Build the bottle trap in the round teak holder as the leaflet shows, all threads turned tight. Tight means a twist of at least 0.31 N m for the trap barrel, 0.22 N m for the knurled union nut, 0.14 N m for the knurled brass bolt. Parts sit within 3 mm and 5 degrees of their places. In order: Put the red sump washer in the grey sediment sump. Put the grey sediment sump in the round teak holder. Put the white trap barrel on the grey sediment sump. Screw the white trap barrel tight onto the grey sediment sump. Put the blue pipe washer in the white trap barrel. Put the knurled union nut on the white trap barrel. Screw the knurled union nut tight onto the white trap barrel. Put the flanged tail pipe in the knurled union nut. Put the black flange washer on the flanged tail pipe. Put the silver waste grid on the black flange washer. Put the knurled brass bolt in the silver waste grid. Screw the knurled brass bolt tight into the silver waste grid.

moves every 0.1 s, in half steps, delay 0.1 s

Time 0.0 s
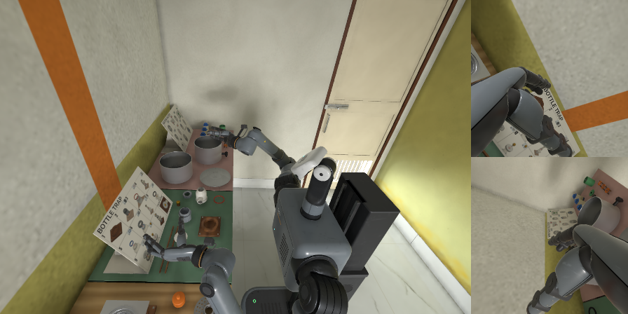C533 R476620498402482511504533594096t517487622i529606624m506607625r482607621e584673498 L448648368446486583584479551096t517513622i529394624m506393625r482393621e535715295

hold
R500498500 L500498500
R500492500e500492500 L500492500e500492500
R500484500e500484500 L500484500e500484500
R501478498e501478498 L501478498e503476500
R501472498e501472498 L501472498e503470500
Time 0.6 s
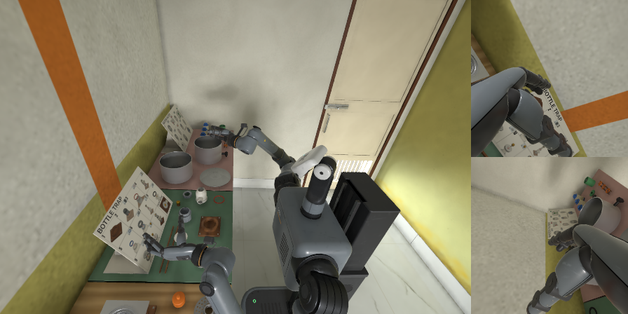C533 R476618498402482511504533594096t517487622i529606624m506607625r482607621e584671498 L448646368446486583584479551096t517513622i529394624m506393625r482393621e535713295

R500464500e500464500 L500464500e500464500
R500456500e499458502 L500456500e497460500
R500450500e496454502 L500452500e493456502
R500448500e495454504 L500448500e492456501
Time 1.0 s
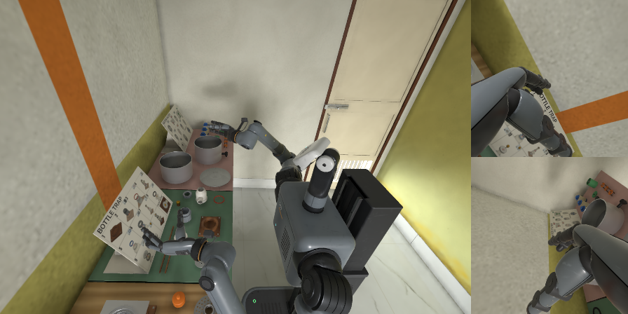C533 R476610498402482511504533594096t517487622i529606624m506607625r482607621e584664498 L448638368446486583584479551096t517513622i529394624m506393625r482393621e535705295

R500454500e499456502 L500454500e496456499
R500458500e500458500 L500456500e498458499
R500458500e500460500 L500458500e500458500
R500458500e500460500 L500458500e502460501
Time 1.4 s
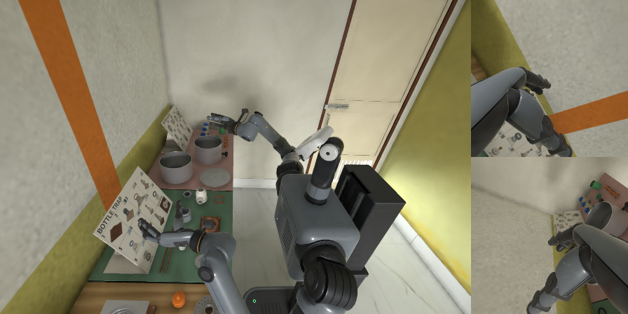C533 R476600498402482511504533594096t517487622i529606624m506607625r482607621e583654499 L448628368446486583584479551096t517513622i529394624m506393625r482393621e534696295

R500458500e500458500 L500458500e502458501
R501458498e500458500 L500458500e500458500
R501460498e503458500 L500460500e501458498
R500458500e500458500 L501458498e500458500
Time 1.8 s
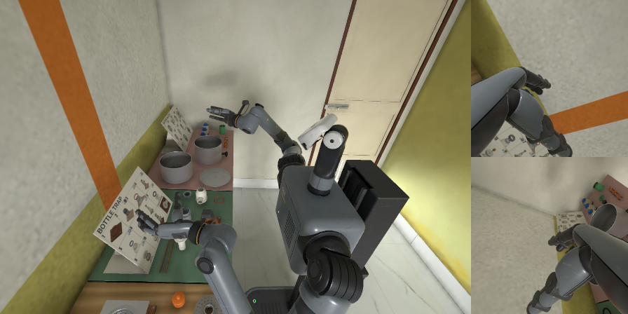C533 R476591498402482511504533594096t517487622i529606624m506607625r482607621e583645499 L448618368446486583584479551096t517513622i529394624m506393625r482393621e534687295

R500458500e500460500 L501458498e500460500
R500460500e500460500 L502460501e500460500
R500462500e501462498 L500462500e503460500
R500458500e500458500 L500458500e500458500
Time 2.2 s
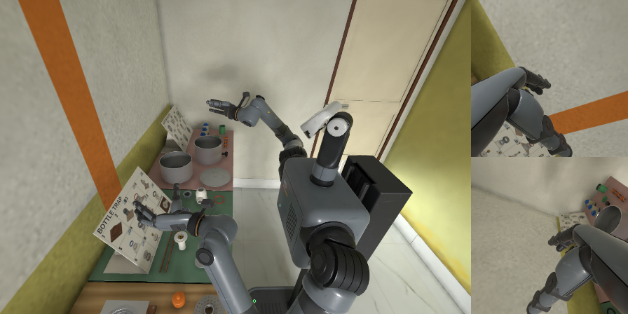C533 R476582498402482511504533594096t517487622i529606624m506607625r482607621e583636499 L448609368446486583584479551096t517513622i529394624m506393625r482393621e534678295

R501458498e500458500 L500458500e500458500
R500460500e500458500 L500460500e500458500
R500462500e501460498 L500462500e503460500
R500458500e500458500 L500458500e500460500
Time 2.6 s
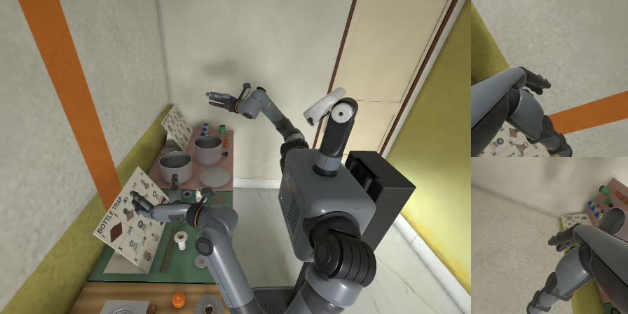C533 R476573498402482511504533594096t517487622i529606624m506607625r482607621e583627499 L448601368446486583584479551096t517513622i529394624m506393625r482393621e534669295

R500458500e500460500 L500458500e500460500
R500456500e500458500 L500456500e500458500
R500456500e500458500 L500458500e500458500
R501458498e500458500 L501458498e500458500
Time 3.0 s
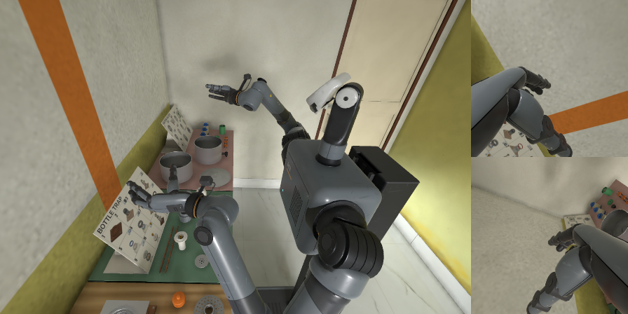C533 R476564498402482511504533594096t517487622i529606624m506607625r482607621e583618499 L448591368446486583584479551096t517513622i529394624m506393625r482393621e534660295

R501458498e500458500 L501458498e500460500
R500458500e500458500 L500458500e500458500
R500460500e501460498 L500460500e500458500
R500460500e500460500 L500458500e500458500
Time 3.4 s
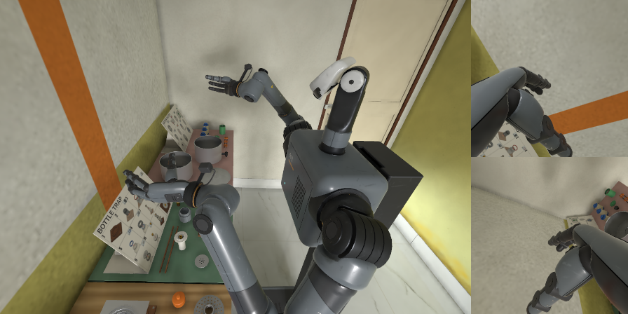C533 R476555498402482511504533594096t517487622i529606624m506607625r482607621e583608499 L448582368446486583584479551096t517513622i529394624m506393625r482393621e534651295

R500460500e500460500 L500458500e500460500
R500460500e500460500 L500460500e502460501
R500458500e500458500 L500460500e500460500
R500460500e500460500 L500460500e501460498
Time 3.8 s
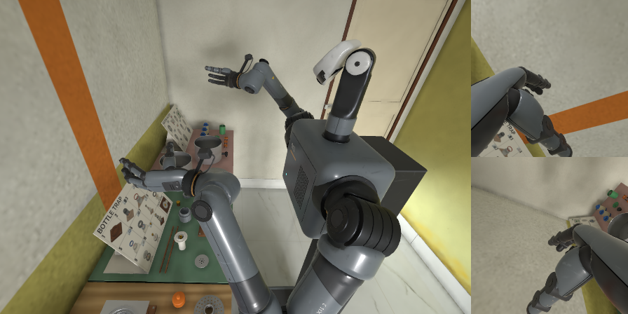C533 R476546498402482511504533594096t517487622i529606624m506607625r482607621e583600499 L448574368446486583584479551096t517513622i529394624m506393625r482393621e534642295

R500462500e501460498 L501462498e503460500
R501466498e504464498 L501466498e506462499
R501470498e505466496 L500470500e510464497
R500478500e504474498 L500478500e508472499
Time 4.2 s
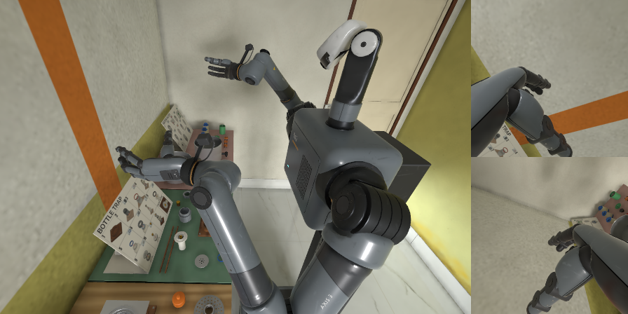C533 R476538498402482511504533594096t517487622i529606624m506607625r482607621e584591499 L448565368446486583584479551096t517513622i529394624m506393625r482393621e535633295

R500486500e503484500 L500488500e503486500
L500494500e499496502
hold
hold
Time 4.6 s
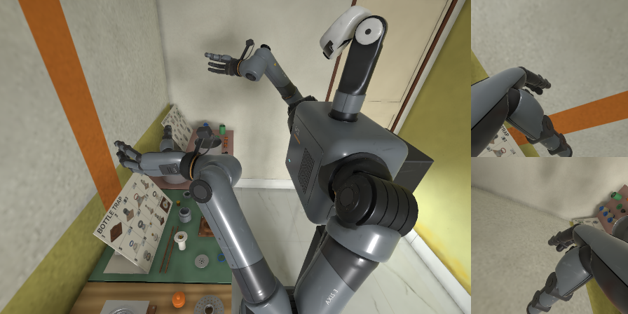C533 R476535498402482511504533594096t517487622i529606624m506607625r482607621e584587498 L448562368446486583584479551096t517513622i529394624m506393625r482393621e536629295

hold
hold
B500500499
B500500494
B500500487
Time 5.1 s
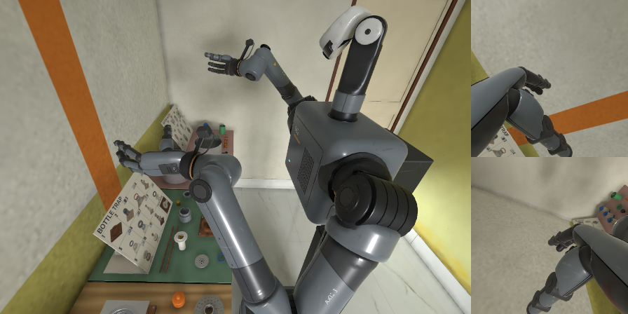C533 R476535498402482511504533594096t517487622i529606624m506607625r482607621e584587498 L448562368446486583584479551096t517513622i529394624m506393625r482393621e536629295

B500500478
R503500502 B500500470
B500500463
L502498504 B500500458
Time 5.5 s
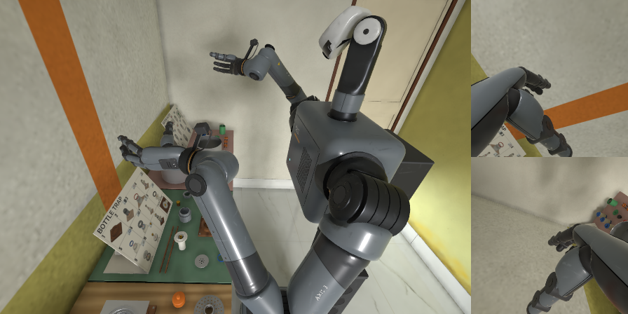C533 R483535504403482516510533594096t517487622i529606624m506607625r482607621e591588498 L448562375451486586586479546096t517513622i529394623m506393625r482393621e531629298

B500500452
R502498501 B500500446
L500500500 B500500441
R502500501 B500500436
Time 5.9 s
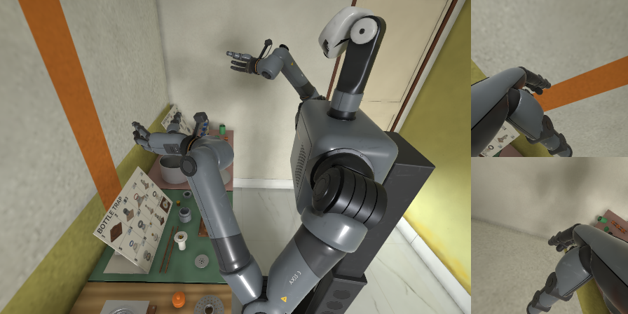C533 R502535517406482530523533591096t517487622i529606624m506607625r482607621e609588495 L449562395464486592592479533096t517513622i529394623m506393625r482393621e520629306

L502500501 B500500430
B500500425
B500500423
B500500421
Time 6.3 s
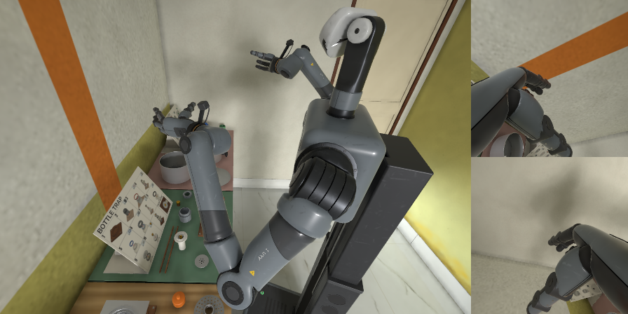C533 R533535530414482549541533585096t517487622i529606624m506607625r482607621e632588487 L456562422483486598597479513096t517513622i529394623m506393625r482393621e507629320

B500500418
R501498498 B500500415
B500500415
B500500414
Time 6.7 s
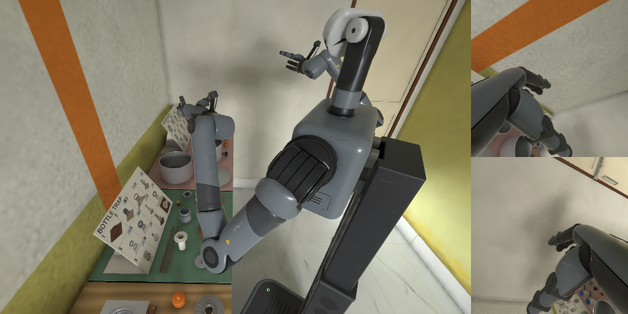C533 R571535537429482568560533572096t517487622i529606624m506607625r482607621e658588471 L470562451507486599597479490096t517513622i529394623m506393625r482393621e496629340

B500500414
B500500416
B500500418
B500500420
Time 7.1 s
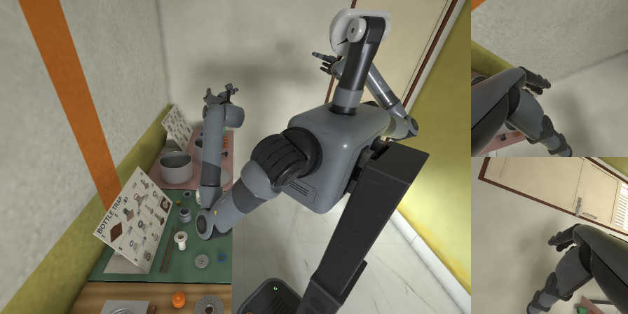C533 R613535535448482584577533555096t517487622i529606624m506607625r482607621e679588449 L493562476532486594591479465096t517513622i529394623m506393625r482393621e489629362

B500500423
B500500428
B500500431
B500500436
